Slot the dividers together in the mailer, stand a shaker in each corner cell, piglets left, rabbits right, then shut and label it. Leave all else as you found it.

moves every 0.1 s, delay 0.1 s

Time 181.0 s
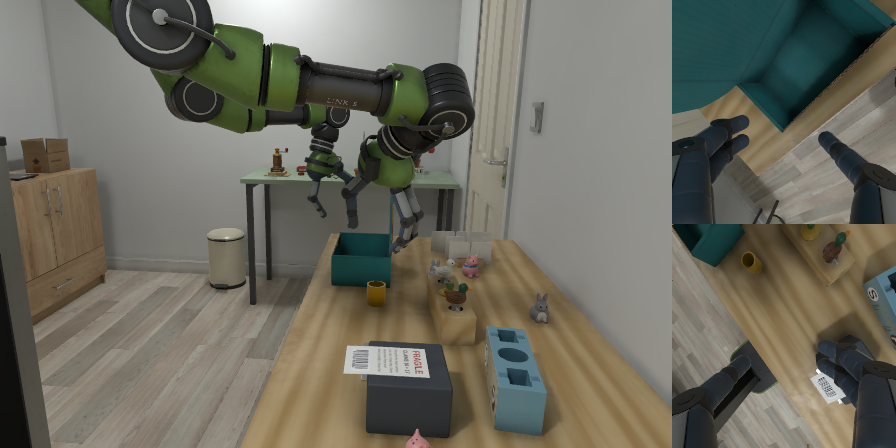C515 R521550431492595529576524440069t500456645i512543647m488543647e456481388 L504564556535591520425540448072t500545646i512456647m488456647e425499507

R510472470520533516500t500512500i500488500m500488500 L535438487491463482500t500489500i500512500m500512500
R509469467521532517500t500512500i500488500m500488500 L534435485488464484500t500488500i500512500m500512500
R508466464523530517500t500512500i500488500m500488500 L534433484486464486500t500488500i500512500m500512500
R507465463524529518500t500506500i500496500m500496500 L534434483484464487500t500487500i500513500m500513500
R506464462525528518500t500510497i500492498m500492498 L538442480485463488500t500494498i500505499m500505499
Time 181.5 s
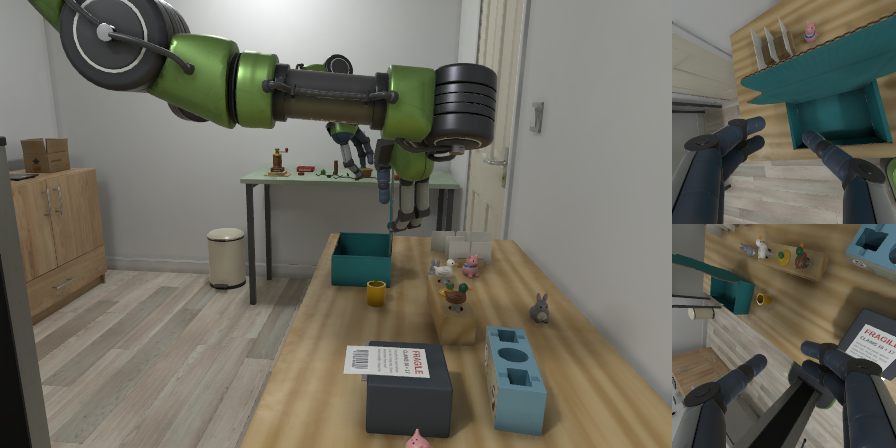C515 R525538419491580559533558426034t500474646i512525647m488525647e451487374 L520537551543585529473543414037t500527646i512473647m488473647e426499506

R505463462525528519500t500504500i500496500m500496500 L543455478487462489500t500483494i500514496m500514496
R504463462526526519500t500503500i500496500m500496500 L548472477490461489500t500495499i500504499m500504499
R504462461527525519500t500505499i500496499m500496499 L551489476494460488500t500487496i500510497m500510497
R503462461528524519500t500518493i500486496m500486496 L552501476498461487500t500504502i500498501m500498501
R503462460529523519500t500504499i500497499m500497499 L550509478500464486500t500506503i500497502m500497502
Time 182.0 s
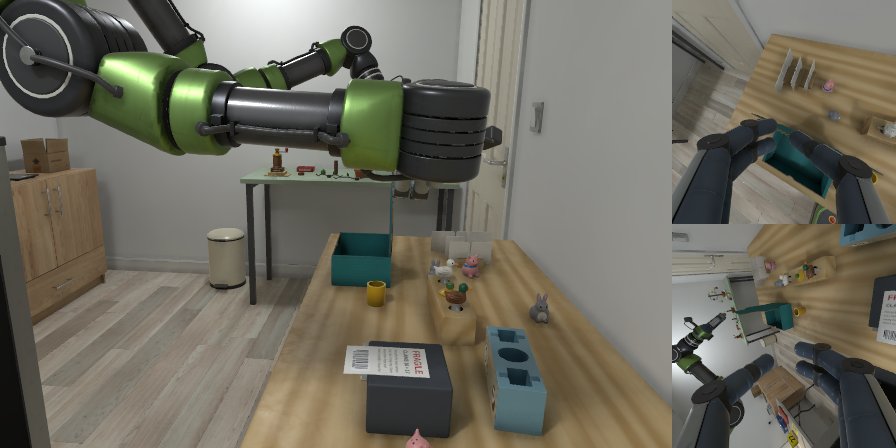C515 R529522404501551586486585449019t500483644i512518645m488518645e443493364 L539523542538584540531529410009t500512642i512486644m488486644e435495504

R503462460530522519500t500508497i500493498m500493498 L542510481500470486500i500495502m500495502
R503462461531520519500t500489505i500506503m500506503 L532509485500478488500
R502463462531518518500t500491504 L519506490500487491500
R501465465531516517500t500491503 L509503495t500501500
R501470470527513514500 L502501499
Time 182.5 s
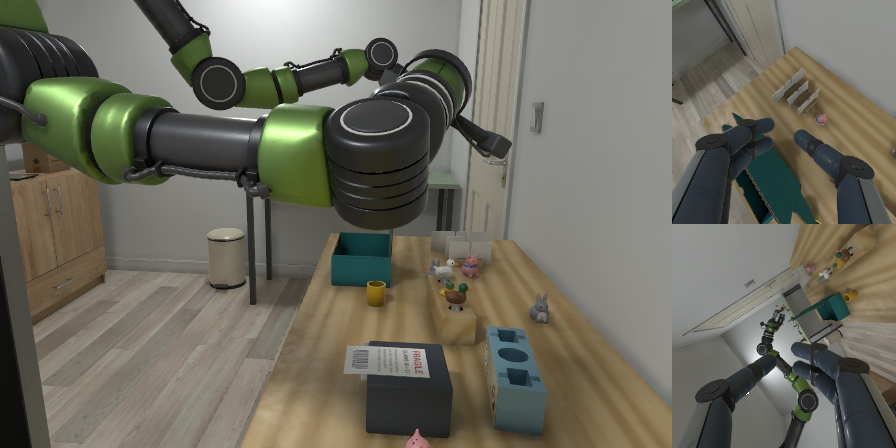C515 R531505387519514597452588497018t500482645i512517646m488517646e431499360 L555526536534578552565520427021t500520646i512481646m488481646e441493498

R501477477521510510500
R501485485513506506500i500501500m500501500
R500493492507503503500
hold
hold
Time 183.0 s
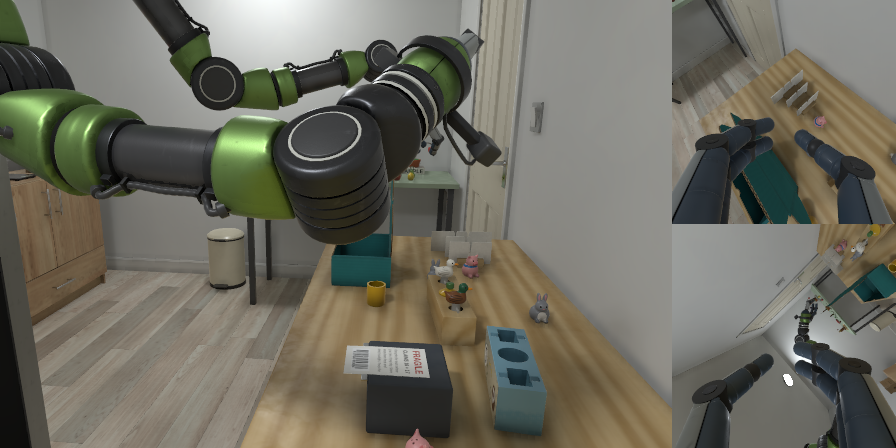C515 R532497379530493595443579523022t500480645i512519647m488519647e425502360 L555527536535578553566520427022t500520646i512481646m488481646e441493497

hold
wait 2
R498499501
R497498501 L497498500500499500500
hold
hold
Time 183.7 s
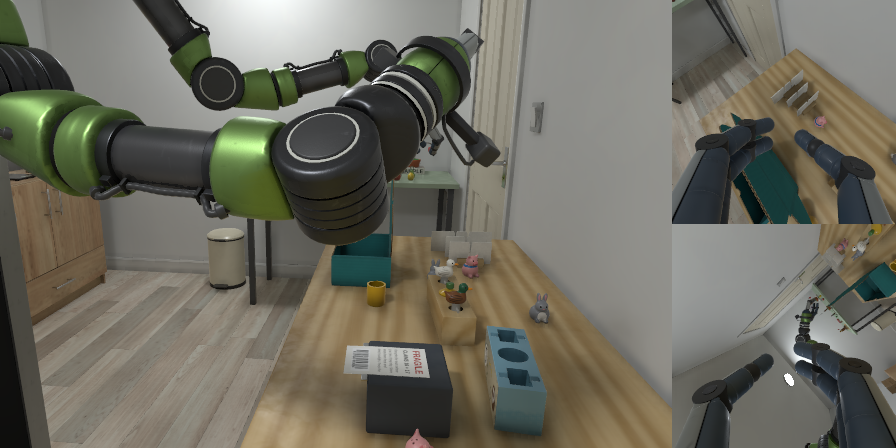C515 R532497379530493595443578524022t500480645i512519647m488519647e425502360 L555527536534578553566520428022t500520646i512481646m488481646e441493497

hold
hold
B500501499
B499505497
B498511494
B497517491
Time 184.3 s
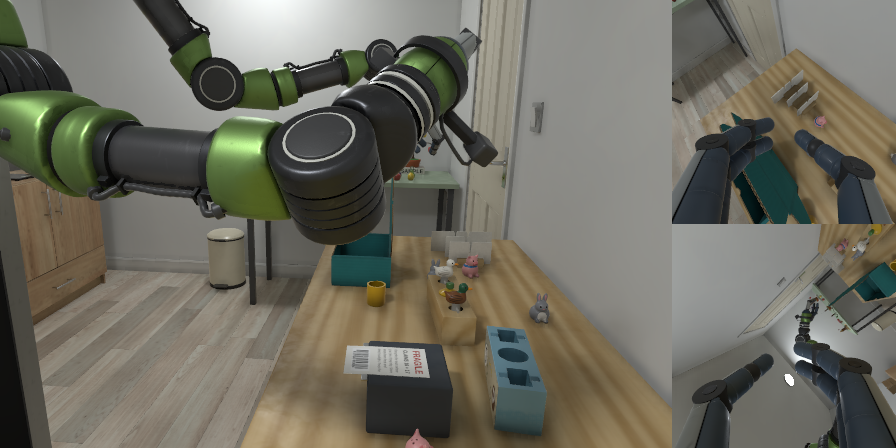C515 R531497379530493595443578524022t500480645i512519647m488519647e424502361 L555526536534577553566520428022t500520646i512481646m488481646e441493498

L498500504 B496523487
B495528484
B495533482
B494538479
B493543476
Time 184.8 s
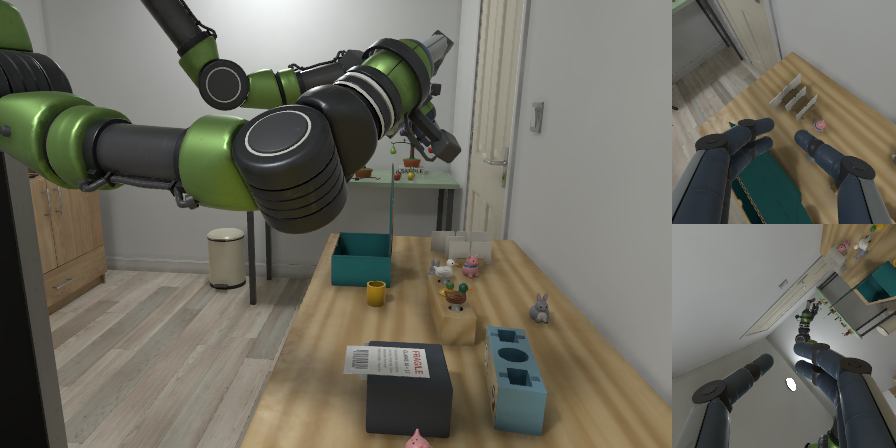C515 R526497385536493593444578527022t500480645i512519647m488519647e418502371 L558526540537577551562520424022t500520646i512481646m488481646e442493507

B493547474
B492551472
B492555469
B491558467
B491561466
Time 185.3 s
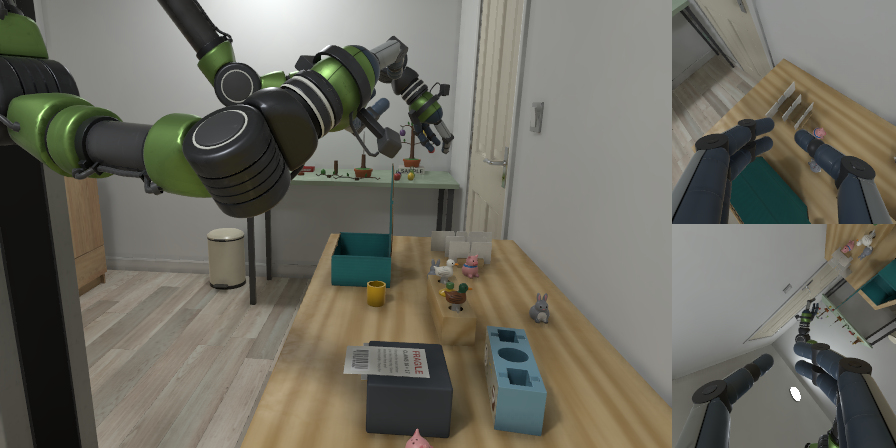C515 R517497396545493589448578533022t500480645i512519647m488519647e409502393 L566526546542577547554520418022t500520646i512481646m488481646e446493525

B491564464
B491567463
B490568462
B490569461
B490571460
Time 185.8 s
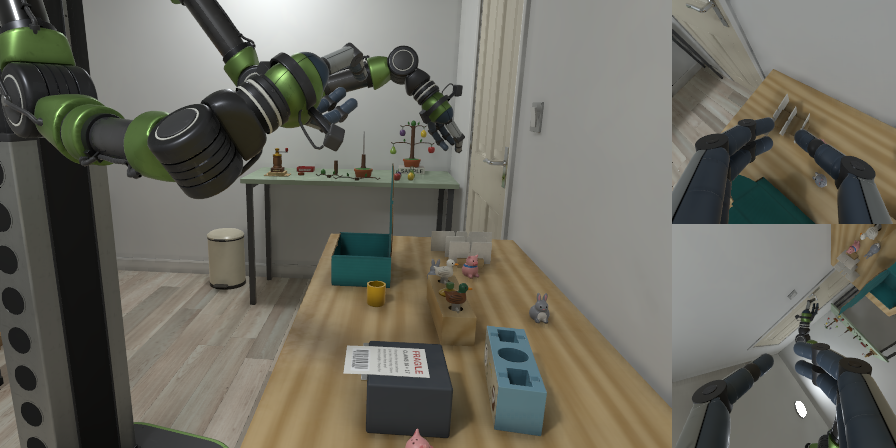C515 R507497411557493582452578540022t500480645i512519647m488519647e400502422 L576526554548578541542520412022t500520646i512481646m488481646e455493549

B490571460
B489571461
B490570461
B490570461
B490568462
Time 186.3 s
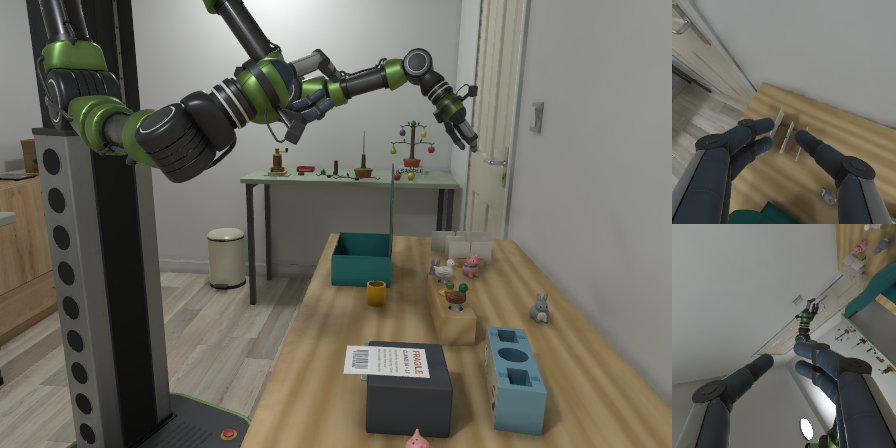C515 R499497430568493573459579546022t500480645i512519647m488519647e395502456 L588526561554578533529520406022t500520646i512481646m488481646e467493573

B490567463
B491564464
B491562465
B491558467
B492555469
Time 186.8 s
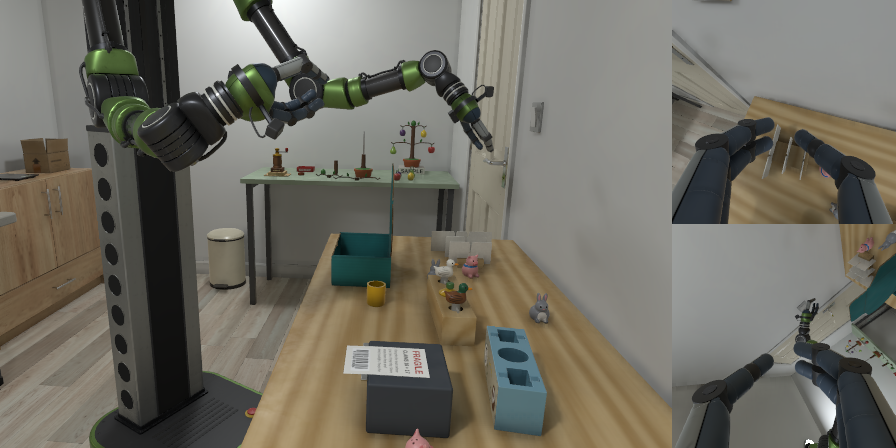C515 R494497447577493563465579551022t500480645i512519647m488519647e394502487 L600527565558578525516520403022t500520646i512481646m488481646e482493593

B493551472
B493547474
B493543476
B494538478
B494533481
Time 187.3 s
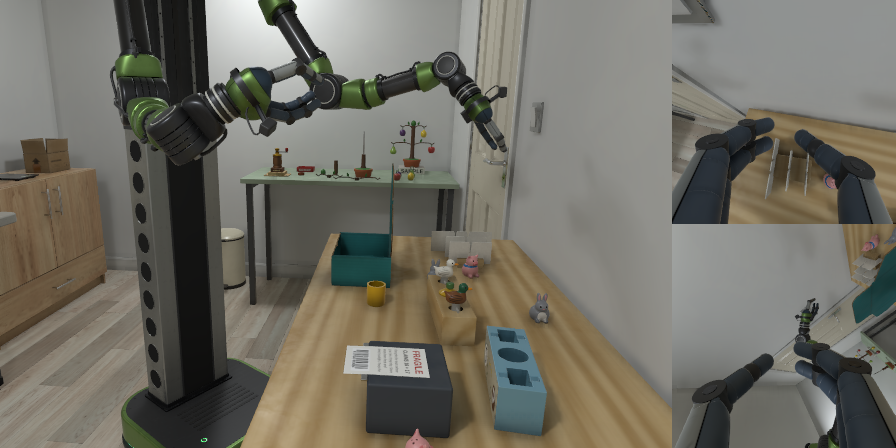C515 R493497460583493555471578555022t500480645i512519647m488519647e397502511 L609527567560578520506520402022t500520646i512481646m488481646e495493607

B495528485
B496523488
B497517490
B498511493
B499505497
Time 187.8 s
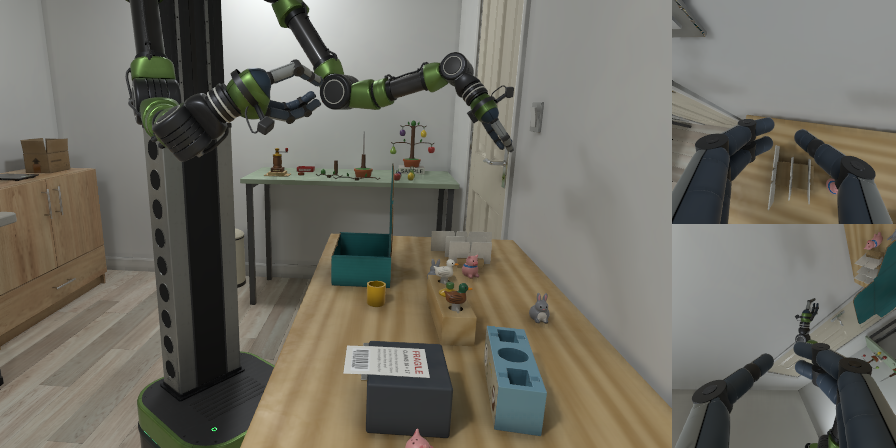C515 R492497467586493551473579556022t500480645i512519647m488519647e399502524 L614527568561578516501520402022t500520646i512481646m488481646e503493615

hold
hold
hold
hold
hold
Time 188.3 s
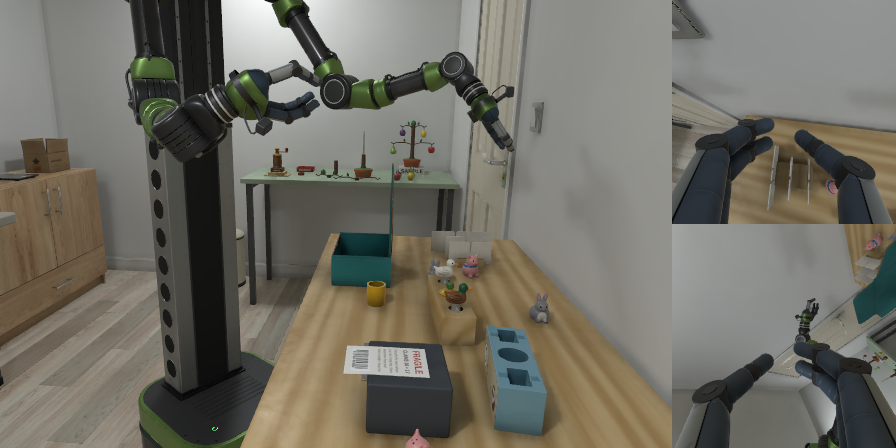C515 R491497467586493550474578556022t500480645i512519647m488519647e399502525 L613526567561577517501520402022t500520646i512481646m488481646e503493615

hold
R499502501 L499502501
R499509501e501508498 L499508500e502508499
R499516500e501517498 L499516500e502516499
R499520500e501522498 L499520500e502521499
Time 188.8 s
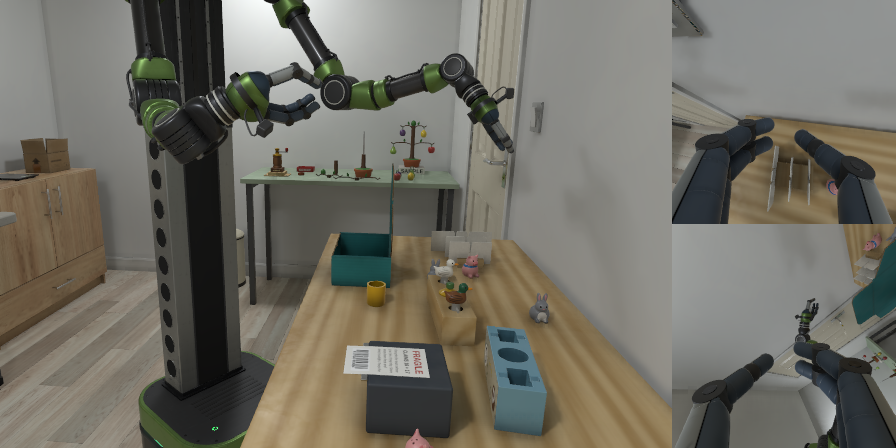C515 R491499467586493550473578556022t500480645i512519647m488519647e399502525 L614528568561578516501520402022t500520646i512481646m488481646e503494615

R499516500e501518498 L499516501e502517499
R499508501
hold
hold
hold
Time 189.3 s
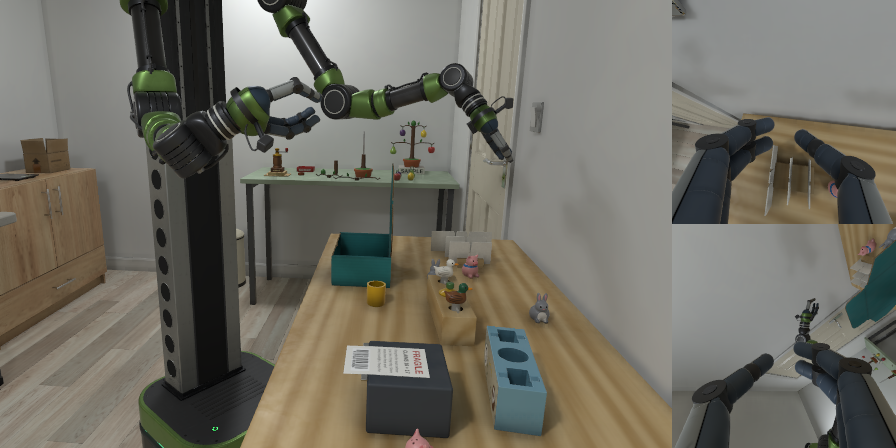C515 R492504467586493550474578556022t500480645i512519647m488519647e399509525 L614533568561578516501520402022t500520646i512481646m488481646e503500615

hold
hold
R501500500 L494509500499500501500
R502500499500499500500 L487520501498500503500
R501500500 L476535502498499505500
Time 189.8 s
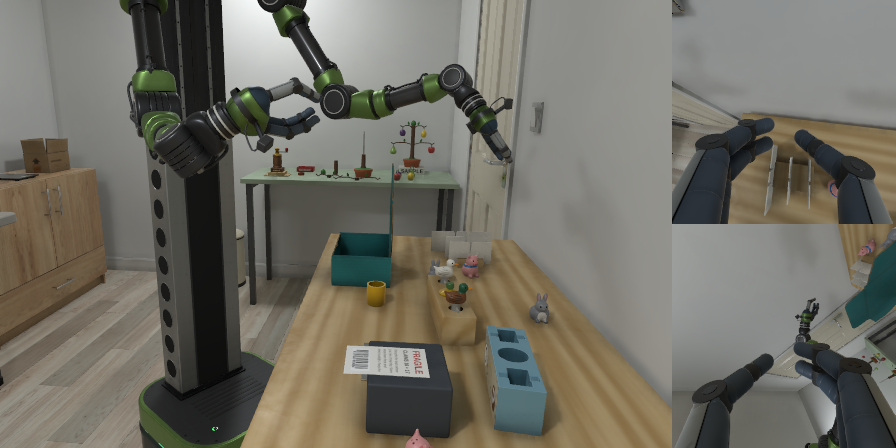C515 R492504467586493550473578556022t500480645i512519647m488519647e399509525 L613535567561578516501520402022t500520646i512481646m488481646e503500615

L468546502497499506500
L462555502496499507500
L459560503496499508500
L458561504496498508500
L457561504496498508500
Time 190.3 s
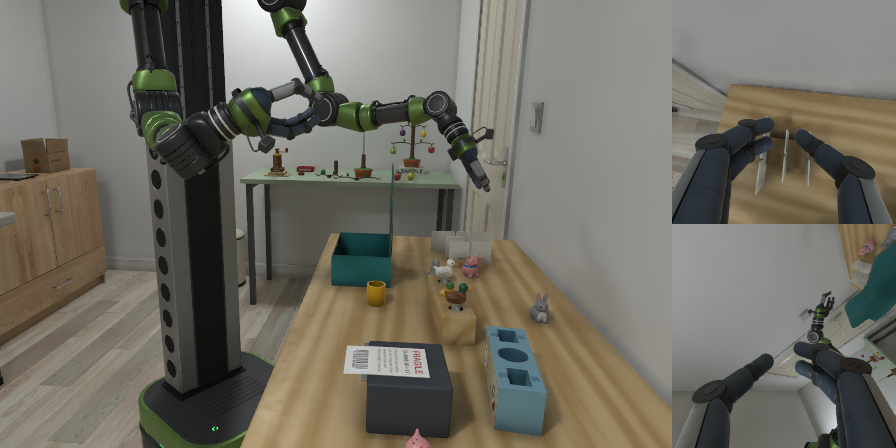C515 R492504467586493551473578556022t500480645i512519647m488519647e400509524 L599556568552584513501515401022t500520646i512481646m488481646e494506619

L458558503496498507500
L460554503496498507500
L468542503496498505500
L476530503497499504500
L486517502
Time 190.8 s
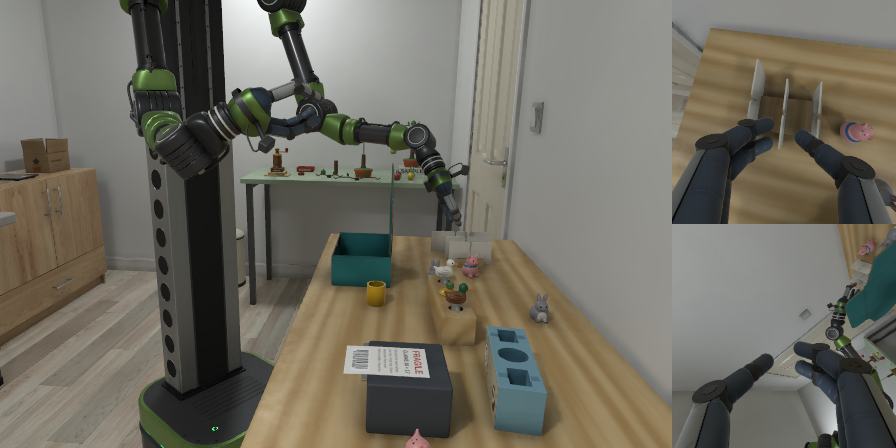C515 R492504467586493551473578556022t500480645i512519647m488519647e400509524 L583579569544589510503509400022t500520646i512481646m488481646e485510623

L493508501
L497503501
hold
hold
hold
L503506502
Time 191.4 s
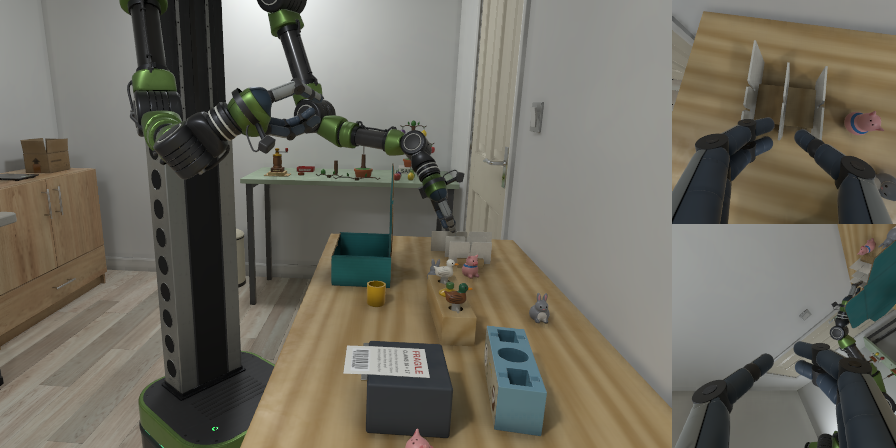C515 R492504467586493551473578556022t500480645i512519647m488519647e400508524 L580582569542590509502509400022t500520646i512481646m488481646e483511624

L506514503
L509521503
L510523504t500495500i500504500m500504500
L510523503
L509519503t500494500i500504500m500504500
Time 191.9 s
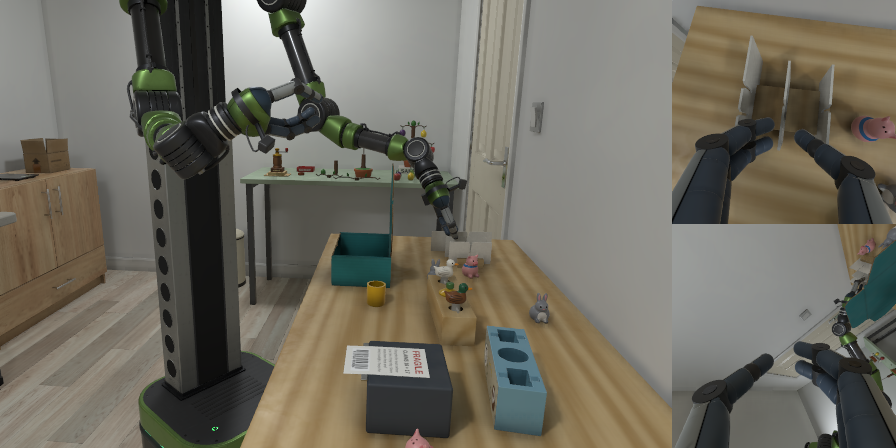C515 R492504467586493551473578556022t500480645i512519647m488519647e400508524 L583588570542590509502509400021t500519646i512482646m488482646e487510623

L505512503t500494500i500505500m500505500
L502505502t500494500
Lt500494500i500505500m500505500
Lt500494500i500505500m500505500
Lt500495500i500505500m500505500
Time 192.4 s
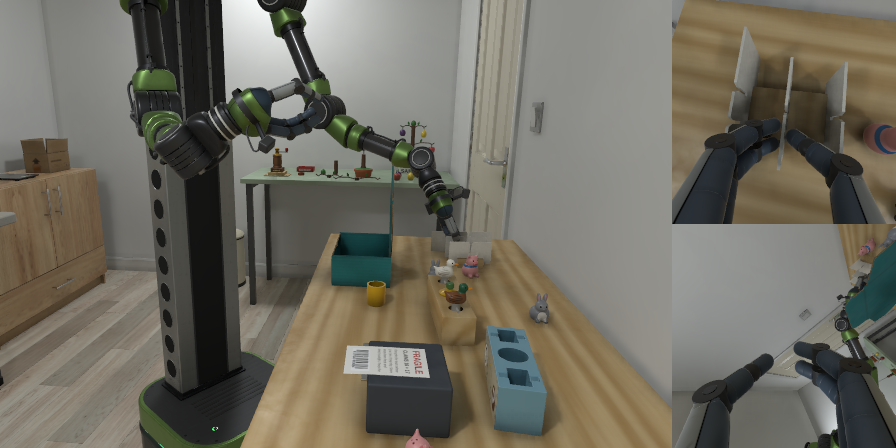C515 R492504467586493551473578556022t500480645i512519647m488519647e400509524 L585594570542590509502509400005t500510646i512488646m488488646e491508621

Lt500499500i500505500m500505500
Lt500493496i500505498m500505498
Lt500485492i500509495m500510495
Lt500480489i500513493m500513493
hold
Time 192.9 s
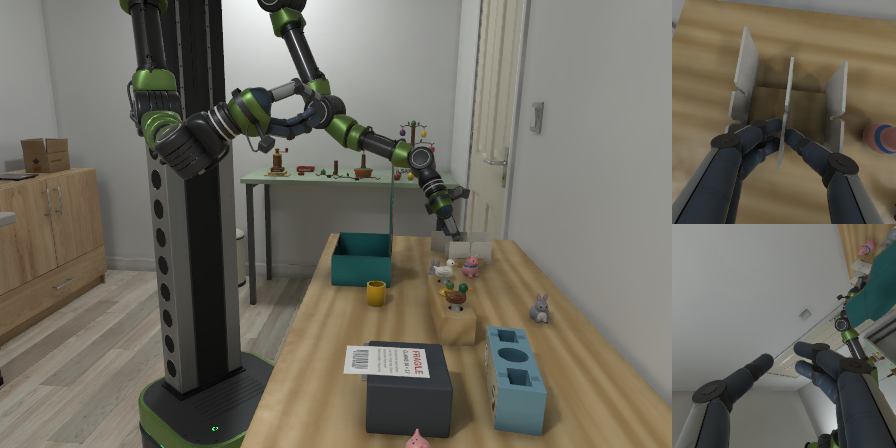C515 R492504467586493551473578556022t500480645i512519647m488519647e400509524 L585594570542590509502509400000t500507645i512491647m488492647e491508621

Li500514493m500514493
hold
L499499500
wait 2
L500491500
L500483500
L499473501
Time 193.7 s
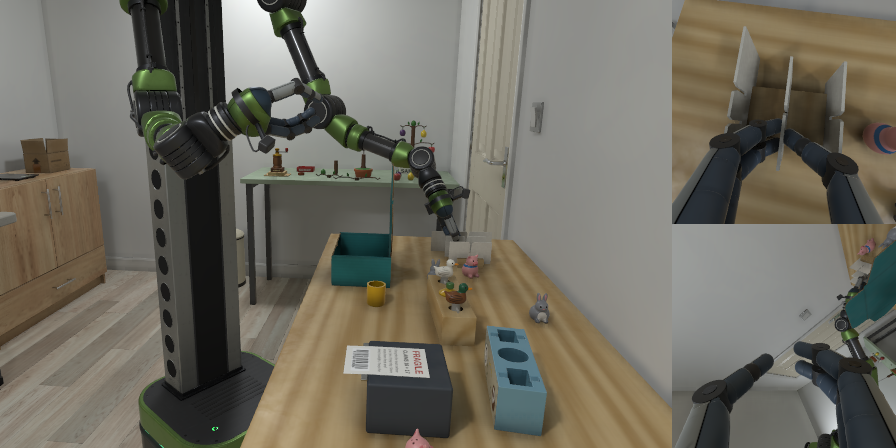C515 R492504467586493551473578556022t500480645i512519647m488519647e400509524 L585593570542590509502509400000t500506645i512492646m488492646e491508621

L498467500
L497459495499500500500
L494453488496500501500
L488453474492500502500
L482455460487500504500
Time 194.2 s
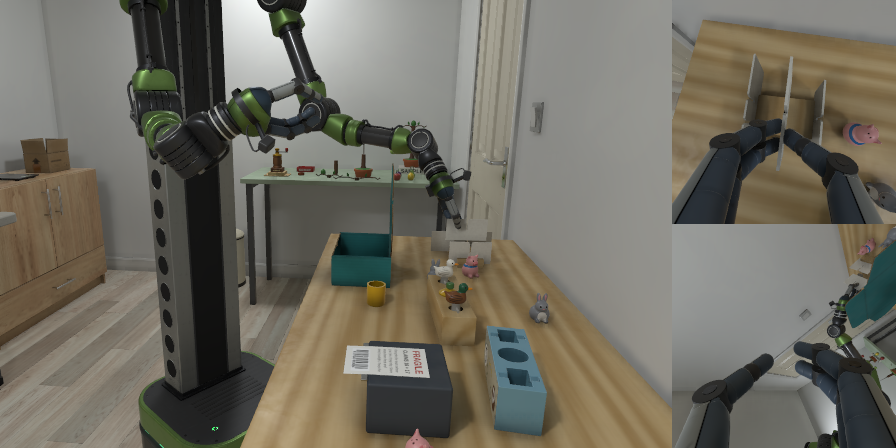C515 R492504467586493551473578556022t500480645i512519647m488519647e400509524 L585579568542590507502507400000t500506645i512492646m488492646e486510623

L476460450484500506500
L473463446483501508500
L471466445483502511500
L469467445482502512500
L468467446483503513500
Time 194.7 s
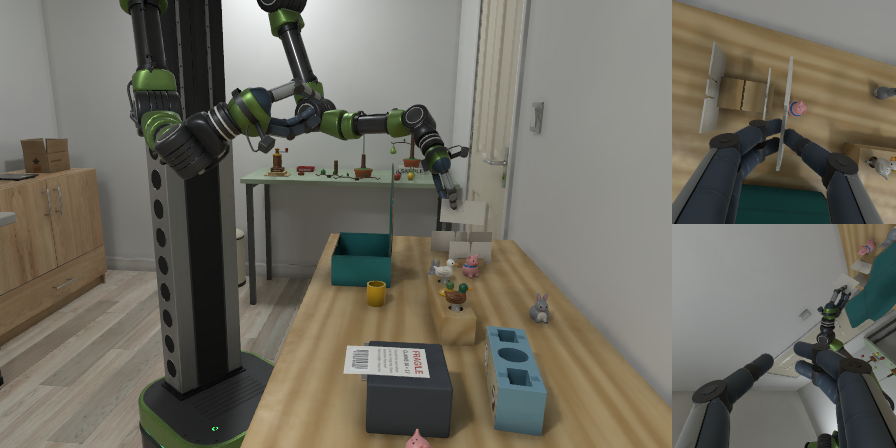C515 R492504467586493551473578556022t500480645i512519647m488519647e400508524 L575562548534593488502486401000t500506645i512492646m488492646e484510621

L466466447483503513500
L465464449483504513500
L463464451484504513500
L462464453484504514500
L461462454485505514500
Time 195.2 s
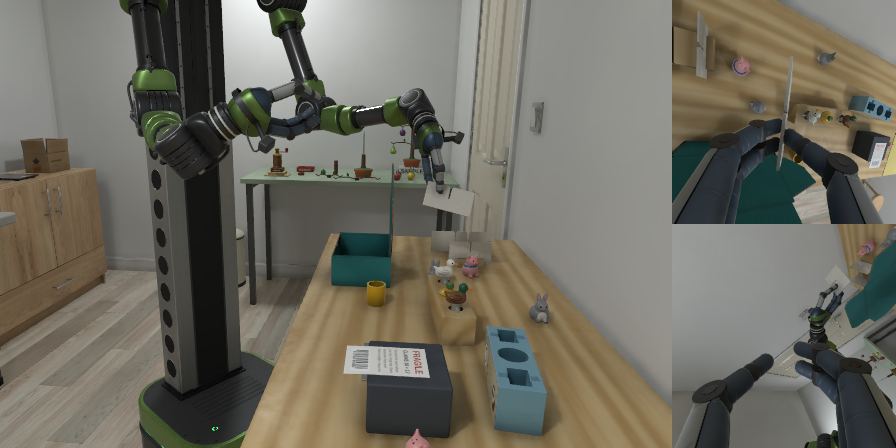C515 R492504467586493551473578556022t500480645i512519647m488519647e400509524 L561548525516592464502463407000t500506645i512492646m488492646e485509616

L460461456486505514500
L459460458486506514500
L458460460487506514500
L457458461487506514500
L456457463487506514500
